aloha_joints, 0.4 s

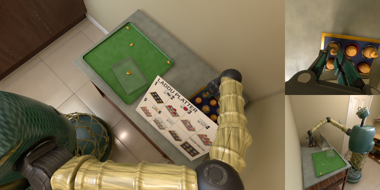R joints 130 47 22 84 124 61 35, 798 -532 67, 1 0 -100, -39 -92 0, 22. Torso joints 598. Base. Camera 327 -379 930, 25 15 -96, 63 -78 4
[2.270, 0.823, 0.387, 1.474, 2.163, 1.057, 0.617, 0.19, 0.598, 0.000, 0.000, 0.000]

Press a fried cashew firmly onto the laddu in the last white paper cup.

[2.256, 0.823, 0.389, 1.472, 2.160, 1.045, 0.617, 0.14, 0.599, 0.000, 0.000, 0.000]
